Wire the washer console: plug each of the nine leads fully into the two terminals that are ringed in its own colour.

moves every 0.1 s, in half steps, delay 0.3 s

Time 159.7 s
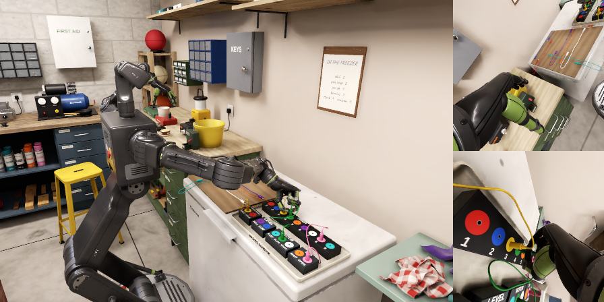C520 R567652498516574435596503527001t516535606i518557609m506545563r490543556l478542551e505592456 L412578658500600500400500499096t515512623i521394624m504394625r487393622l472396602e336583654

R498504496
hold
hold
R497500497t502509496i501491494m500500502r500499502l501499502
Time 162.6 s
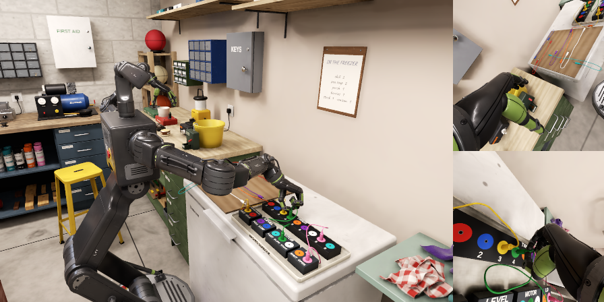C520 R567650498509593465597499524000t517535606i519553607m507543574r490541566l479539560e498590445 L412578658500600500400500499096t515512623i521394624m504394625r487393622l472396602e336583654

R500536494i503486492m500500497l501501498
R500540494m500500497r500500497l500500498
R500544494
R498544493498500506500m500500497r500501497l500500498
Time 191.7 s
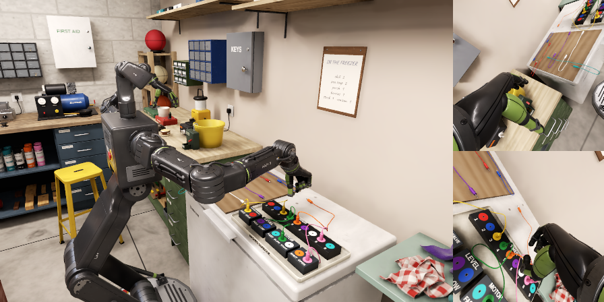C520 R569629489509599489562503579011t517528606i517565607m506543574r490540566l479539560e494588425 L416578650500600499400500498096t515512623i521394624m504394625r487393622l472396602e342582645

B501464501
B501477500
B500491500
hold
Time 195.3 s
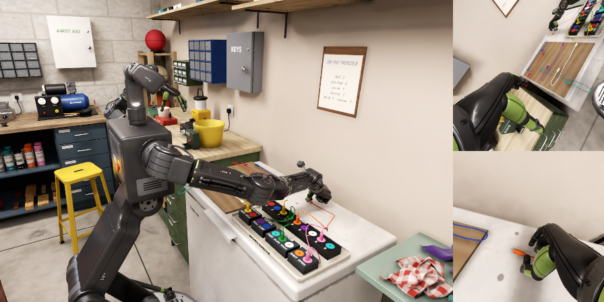C520 R601664546483591538592500540011t517528606i517565607m506543574r490540566l479539560e530611467 L431578626500600500400500498096t515512623i521394624m504394625r487393622l472396602e355582621

hold
hold
hold
R500496497
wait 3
R495502503
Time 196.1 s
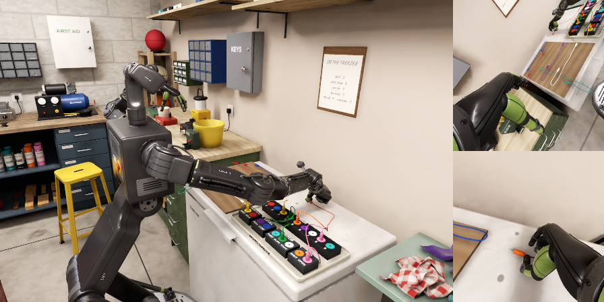C520 R602664545484591538592500540011t517528606i517565607m506543574r490540566l479539560e530611468 L431578626500600500400500498096t515512623i521394624m504394625r487393622l472396602e355582621

R492506509
R490512512
R491516511
R493518505
R496516502
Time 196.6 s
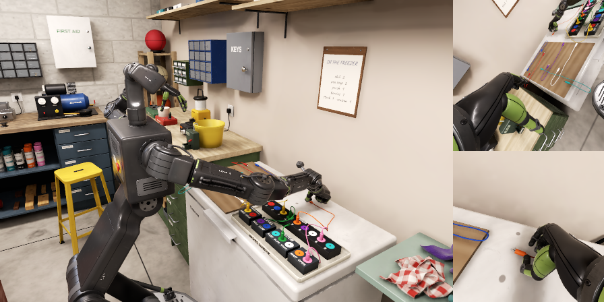C520 R601665547483591538592500540011t517528606i517565607m506543574r490540566l479539560e529611468 L431578626500600500400500498096t515512623i521394624m504394625r487393622l472396602e355582621

R498512499
R498508499
hold
hold
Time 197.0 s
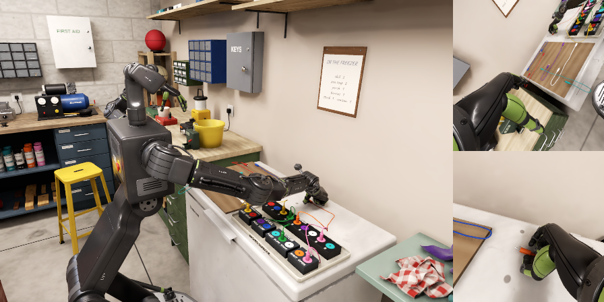C520 R600669549483591538592500540011t517528606i517565607m506543574r490540566l479539560e529613471 L431578626500600500400500498096t515512623i521394624m504394625r487393622l472396602e355582621

hold
hold
Rt500500501
hold
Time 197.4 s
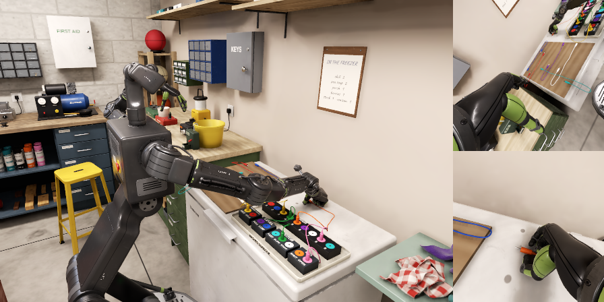C520 R600670549484591538592500540011t517528606i517565607m506543574r490540566l479539560e528613471 L431578626500600500400500498096t515512623i521394624m504394625r487393622l472396602e355582621

hold
R498498496t500505500i501495500
R497494495
hold
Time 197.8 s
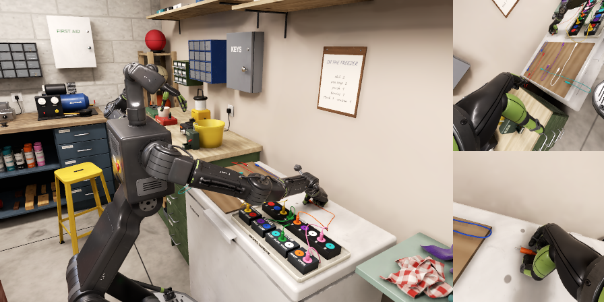C520 R600670549484591538592500540011t518528606i517565607m506543574r490540566l479539560e528613471 L431578626500600500400500498096t515512623i521394624m504394625r487393622l472396602e355582621

Rt500502500i500495500
hold
Rt500498500i500495500
Rt500496500i500498500
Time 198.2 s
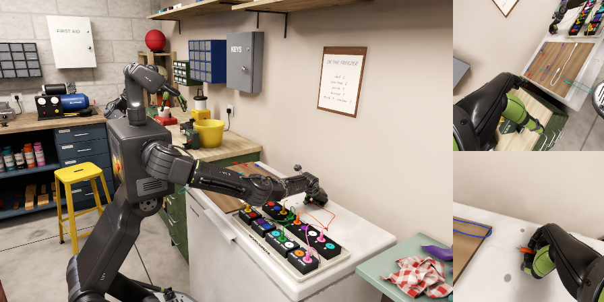C520 R600670548483591538592500540004t518533606i518561607m506543574r490540566l479539560e529613470 L431578626500600500400500498096t515512623i521394624m504394625r487393622l472396602e355582621

Rt500502499i500498499r500500499l500500499
Rt501506498i501496498m500500497r500500497l501500497
Rt501508497i501494497
R497494497m500500497r500500497l501501497
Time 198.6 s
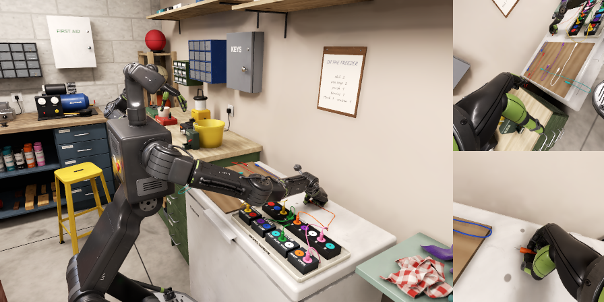C520 R599669548484591538592500540003t518532606i518557608m506543574r490540566l479539560e529613470 L431578626500600500400500498096t515512623i521394624m504394625r487393622l472396602e355582621

R497474495500498500500t500507497i501493496m500500497r500500497l501500497
R496452489498498499500t500505498i501494497m500500497r500500497l500500498
R490434465491494495500t500503499i501496498m500500497r500500497l500500498e516464445
R482428442484488491500m500500497r500500497l500501498
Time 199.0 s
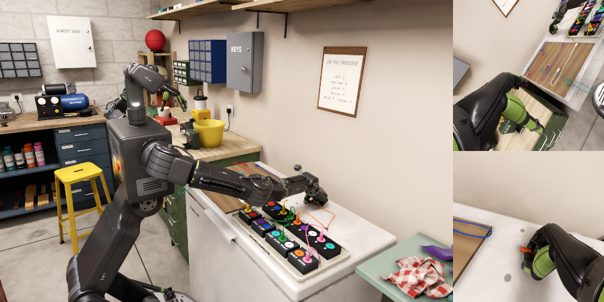C520 R599669549483591538592500540000t518534606i519556608m506543571r490540563l479539557e529613470 L431578626500600500400500498096t515512623i521394624m504394625r487393622l472396602e355582621

R476430427481486489500t500504498i501495497m500500497
R474436422479484487500t500505498m500500497r500501498l500501498
R476436421479484487500t500506497i501494496m500501498
R476436421478484489500i502493496m500501498r499501498
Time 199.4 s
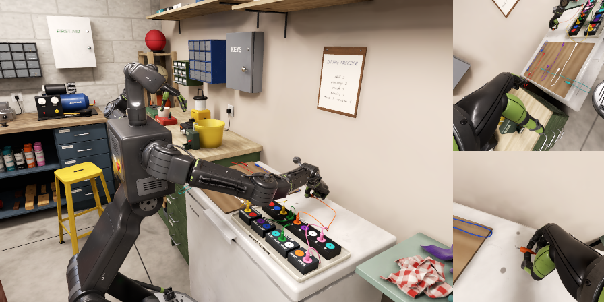C520 R597657542486594531590499544001t518534606i519556608m507543567r490540559l479540554e531606458 L431578626500600500400500498096t515512623i521394624m504394625r487393622l472396602e355582620

R476438421478484489500t500507497r499501499l500501499
R474440420478484486500i501492496m500501499
R474446417479484485500t500508496r500501499
R472456413480484483500r500501499
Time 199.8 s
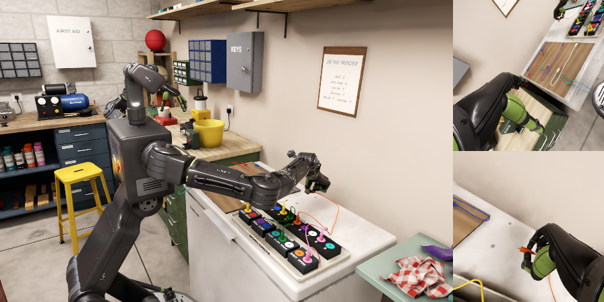C520 R593643524493599515584498554001t518534606i519556608m507544564r490541557l479541552e531599441 L431578626500600500400500498096t515512623i521394624m504394625r487393622l472396602e355582620

R469472407480484483500e465474422
R469484404482484484500
R469494404482484484500
R469498404483484483500
